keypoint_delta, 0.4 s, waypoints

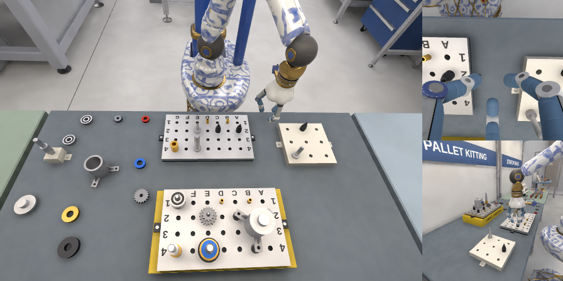R 237 548 471, -2 100 6, 89 4 -46, 35, tips 0 -25 147, 22 13 147, -22 13 147. Base. Camera 1525, 4 85 53, 100 -5 0

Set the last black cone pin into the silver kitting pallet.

R658523500498502492505500486t500501500i500500500m500500500
